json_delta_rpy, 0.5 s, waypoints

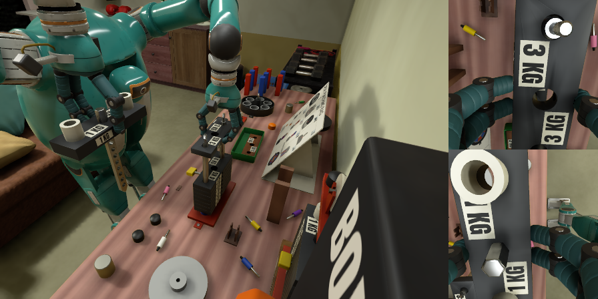R 319 -295 395, 0 -2 -100, -100 0 0, 50, tips 0 -55 145, 12 12 145, -12 12 145. L 480 -63 268, 1 -2 -100, -100 1 -1, 49, tips 0 52 146, 12 -14 145, -12 -14 145. Base. Camera 675 -569 623, -28 75 -60, 93 37 4

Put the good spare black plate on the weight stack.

{"right": {"position": {"x": -1.0, "y": 0.6, "z": 5.3}, "rotation": {"roll": 0.0, "pitch": -0.7, "yaw": 0.0}, "grip": 0.28, "thumb": {"thumb_x": 0.0, "thumb_y": 33.1, "thumb_z": -2.5}, "index": {"index_x": 0.0, "index_y": -22.3, "index_z": -11.9}, "middle": {"middle_x": 0.0, "middle_y": -22.2, "middle_z": -11.9}}, "left": {"position": {"x": -1.3, "y": 1.5, "z": -33.7}, "rotation": {"roll": 0.0, "pitch": 0.2, "yaw": 0.0}, "grip": 0.27, "thumb": {"thumb_x": 0.0, "thumb_y": -32.3, "thumb_z": -3.4}, "index": {"index_x": 0.0, "index_y": 18.6, "index_z": -8.8}, "middle": {"middle_x": 0.0, "middle_y": 23.7, "middle_z": -12.4}}, "base": {"forward": -0.1, "left": 0.1, "turn_left": 0.0}}
